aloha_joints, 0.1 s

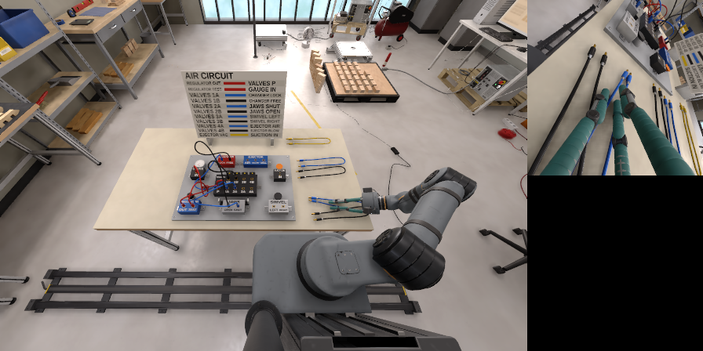R joints 86 -37 85 86 30 76 -103, 372 -182 10, 20 83 -52, 12 50 86, 24. Torso joints 852. Base. Head 0 57. Camera 10 168 840, 54 0 -84, 0 -100 0
[1.499, -0.652, 1.484, 1.493, 0.521, 1.327, -1.793, 0.19, 0.852, 0.000, 0.000, 0.000, -0.002, 0.998]

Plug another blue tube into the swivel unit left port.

[1.467, -0.659, 1.484, 1.537, 0.582, 1.291, -1.813, 0.19, 0.853, 0.000, 0.000, 0.000, -0.002, 0.998]
